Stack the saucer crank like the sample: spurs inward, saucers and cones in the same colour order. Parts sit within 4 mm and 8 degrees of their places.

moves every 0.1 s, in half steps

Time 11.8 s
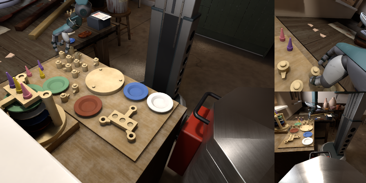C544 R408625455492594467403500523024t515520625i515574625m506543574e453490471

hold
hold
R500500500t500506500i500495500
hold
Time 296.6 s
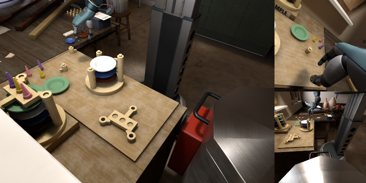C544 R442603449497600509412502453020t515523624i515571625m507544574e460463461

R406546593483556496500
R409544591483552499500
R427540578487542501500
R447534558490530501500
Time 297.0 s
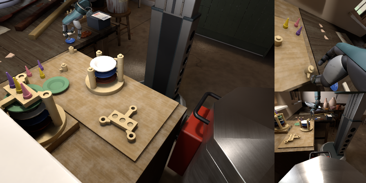C544 R422613468501600495400501493020t515523624i515571625m507543574e454472477

R471522534496516501500
hold
hold
hold
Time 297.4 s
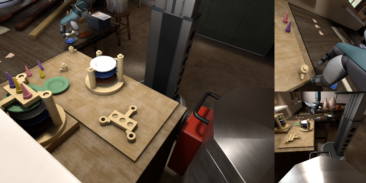C544 R418616472501600493400501500020t515523624i515571625m507543574e453476480

R495522483500496500500
R492544467500492500500
R493554468500492500500
R497548481
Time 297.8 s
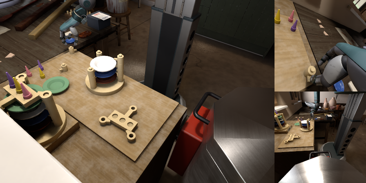C544 R417623467501600494400501496020t515523624i515571625m507544574e452483477

R501530492
hold
hold
Rt501505500i500496500
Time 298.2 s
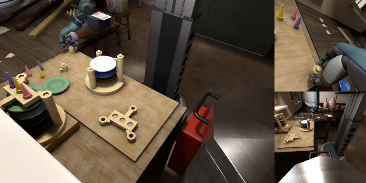C544 R417627466501600493400501495020t515523624i515571625m507543574e452487476

R500500500
Rt500505500i500496500
Rt500505500i500495500
Rt500505500
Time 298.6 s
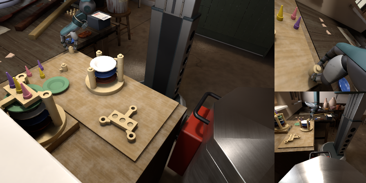C544 R417627466501600493400501496013t515528625i515567625m507543574e452487476

Rt500499500i500495500
Rt500503499i500498499m500500499
Rm500500498
Rt500507499i500497499m500500497
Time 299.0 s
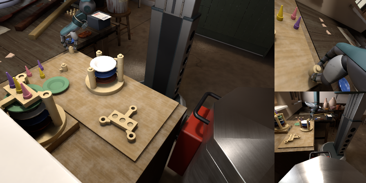C544 R417627466501600493400501496012t515528624i515566625m507544573e452487476

Rm500500497
hold
hold
hold
R500502503490514501500
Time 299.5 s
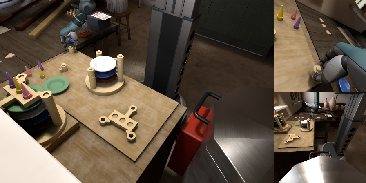C544 R417627466501600493400501496011t515530625i515567625m507544571e452487476

R501504504477532501500
R502504506469544504500
R504504507463548506500t501503499i501495499m500500499
R504504507464544511500
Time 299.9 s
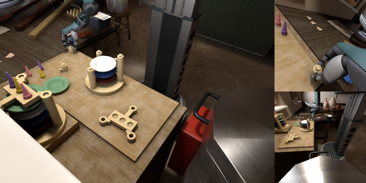C544 R417627467494596473403500523011t514530625i515567625m507544571e452490478

R505504506471534510500
R503502503491510502500
R500500500512488495500
R497500497520476493500
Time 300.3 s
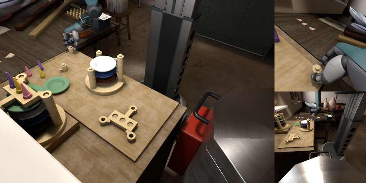C544 R417628467489594467405500532011t515529625i515566625m507544570e452491478

R498496494522474494500
R504474489513482497500
R511450477504488499500
R529442445500486500500
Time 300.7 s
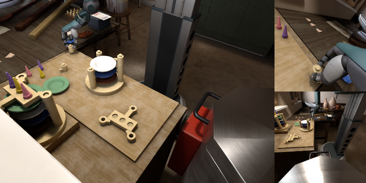C544 R418624466495597475402500520011t515529625i515566625m507544570e452484476

R548446415500478500500
R559450397500472500500
R559452392500470500500
R559454392499472499500
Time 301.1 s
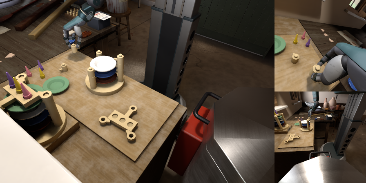C544 R429611446499597475400500501011t515529625i515566625m507544570e457473462

R559454392499472499500
R561452390499470499500
R561454390500470500500
R562454389500470500500
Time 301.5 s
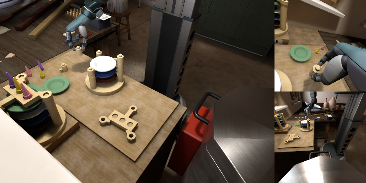C544 R441602424505597475402500479011t515529625i515566625m507544570e466463447

R561454390500470500500
R561452390499470499500
R560456393499472499500
R549480417499478499500
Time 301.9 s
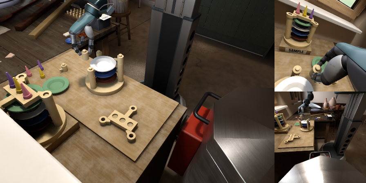C544 R454592402511597477409500459011t515529625i515566625m507544570e479454435

R535506440500486500500
R520512469499492499500
R508506488
hold
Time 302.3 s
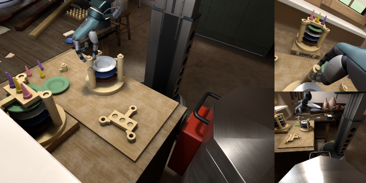C544 R459593394512597478412500453011t515529625i515566625m507544570e483455431

hold
R500512500497500503500
R500522500494500505500
R500524500
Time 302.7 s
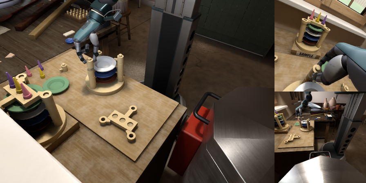C544 R459595394511596476412498453011t515529625i515566625m507544570e482458430

R500518500
R500510500
hold
hold
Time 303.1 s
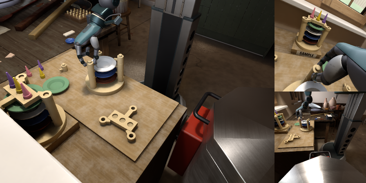C544 R459598394510596475412497453011t515529625i515566625m507544570e482461429

Rt499503499i500497499
Rt500501500i500499500
Rt500499500i500501500
Rt500497500i500503500
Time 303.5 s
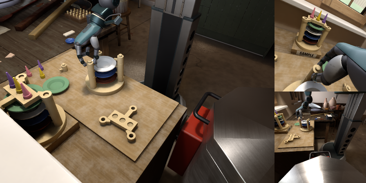C544 R459598394510596475412497453012t515528625i515567625m507544570e482461429

Rt500496500i500504500
hold
Rt500497500m500500502
hold
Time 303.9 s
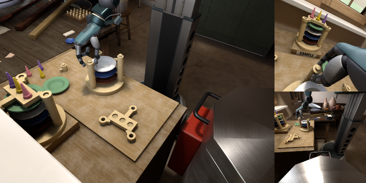C544 R459598394510596475412497453018t515524625i515570625m507544571e482461429

R499496501t500498500i500501500
R494478508500502500500m499500502
R483462520500506500500m499500502
R457484546499518499500
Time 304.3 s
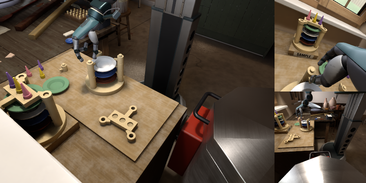C544 R456593397509596475410497456020t515523625i515571626m506543573e482457431

R436522573497528497500
R424546586496532496500m500500501
R421550589497534497500
R422550590496534498500
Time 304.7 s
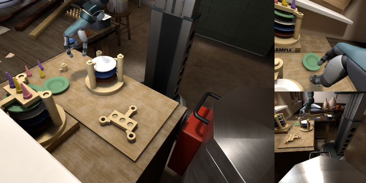C544 R441602414506595470402499478020t515523625i515572626m506543574e470464440

R423550592496534498500
R422550590496532498500
R424548589496530498500
R437544574497524500500
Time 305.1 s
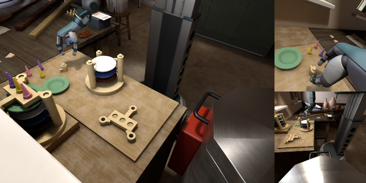C544 R425612431500594467400500501020t515523625i515572626m506543574e460475453

R455536555497518500500
R477520531500510500500
R491506514
hold
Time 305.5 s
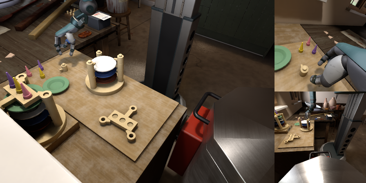C544 R420616436498594466400500507020t515523625i515572626m506543574e457480458

hold
R492520475500496500500
R486540451500492500500
R487552452500492500500
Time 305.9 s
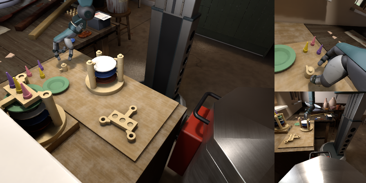C544 R419622430499594466400501503020t515523625i515572626m506543574e458484455

R493550471500494500500
R498532489
hold
hold
Rt500506500i500495500
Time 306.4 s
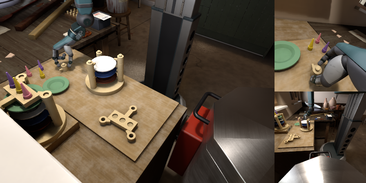C544 R418627428500594466400501501020t515523625i515572626m506543574e458491454

R499500501
Ri500494500
Rt500505500i500494500
Rt500502500i500494500
